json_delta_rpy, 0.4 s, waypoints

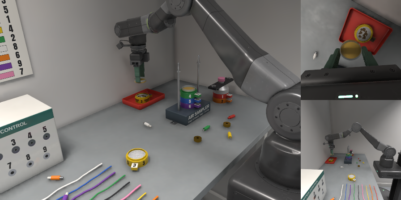R 752 -135 943, 0 0 -100, 48 -88 0, 54. Base. Camera -73 635 1323, 65 -65 -40, -72 -69 -5

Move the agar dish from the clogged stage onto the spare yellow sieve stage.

{"arm": {"position": {"x": -97.3, "y": 103.8, "z": 3.6}, "rotation": {"roll": 0.0, "pitch": 0.0, "yaw": -15.5}, "grip": 0.48}, "base": {"forward": -0.2, "left": 0.0, "turn_left": 0.0}}
